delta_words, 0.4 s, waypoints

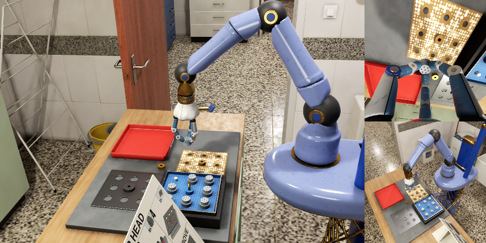R -15 725 1206, -1 100 0, -44 -1 -90, 19, tips 0 -18 146, 15 8 147, -15 9 146. Base. Camera 841, -2 48 88, 100 5 0

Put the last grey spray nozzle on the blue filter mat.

R left 26 up 7 near 106 tipaway 0 close 15t500507497i489494494m511495495
